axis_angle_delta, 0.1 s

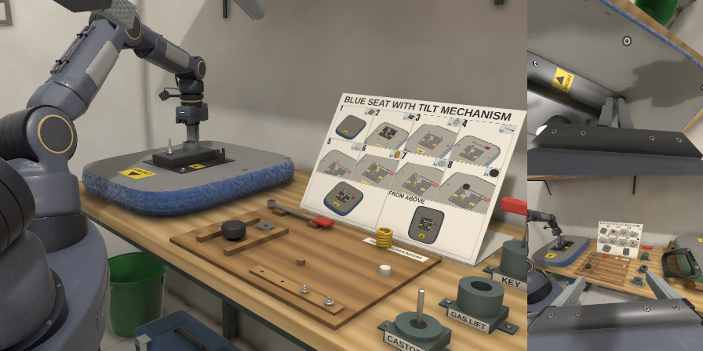R 283 -344 416, 62 67 -41, 75 -66 5, 110. L 394 661 89, 0 0 -100, 58 81 0, 8. Base. Camera 248 -724 391, 24 93 -28, 97 -25 0

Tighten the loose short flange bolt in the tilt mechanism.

right position: 0.0 0.0 0.0; rotation: 0.78 -0.60 -0.18 0.1
left position: 0.0 0.0 0.0; rotation: 0.00 -0.01 -1.00 27.5; gripper: 0.0
